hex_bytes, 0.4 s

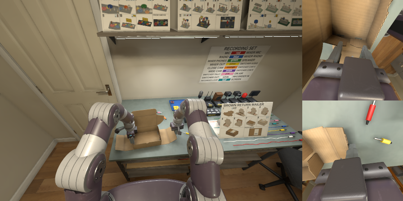R 206 757 484, 5 100 1, 99 -5 16, 0. L -146 716 413, 0 100 -1, 17 -1 -98, 61. Base. Head -5 40. Camera 793, 0 64 77, 100 0 0

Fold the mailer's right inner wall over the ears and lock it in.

80269371B800800800FFE8008008008008008005AA800800800800800
